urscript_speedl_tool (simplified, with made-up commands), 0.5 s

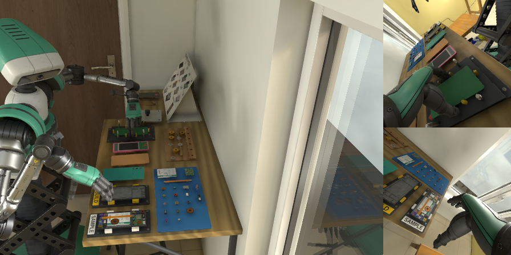R -297 732 872, 0 100 0, 99 0 14, 96, tips 15 -12 123, 21 106 124, 4 106 125, -13 107 122, -28 104 102. L -279 883 1559, 1 100 -1, -11 1 99, 85, tips 15 3 124, 24 -97 125, 6 -98 125, -10 -42 63, -22 -40 57. Base. Camera 1761, 1 48 88, 100 -3 0

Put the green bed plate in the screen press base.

right: speedl(in_tool([0.000, 0.000, 0.000, 0.00, 0.00, 0.00]), a=5)
right: rq_move(0)
right: set_thumb([0.000, 0.000, 0.000])
right: set_index([0.000, 0.000, 0.000])
right: set_middle([0.000, 0.000, 0.000])
right: set_ring([0.000, 0.000, 0.000])
right: set_little([0.000, 0.000, 0.000])
left: speedl(in_tool([0.000, -0.004, -0.060, 0.00, 0.00, 0.00]), a=5)
left: rq_move(30)
left: set_thumb([0.000, 0.000, 0.000])
left: set_index([0.000, 0.000, 0.000])
left: set_middle([0.001, 0.006, -0.001])
left: set_ring([0.000, 0.001, 0.002])
left: set_little([0.000, 0.000, 0.000])
set_base([0.000, 0.000, 0.000])
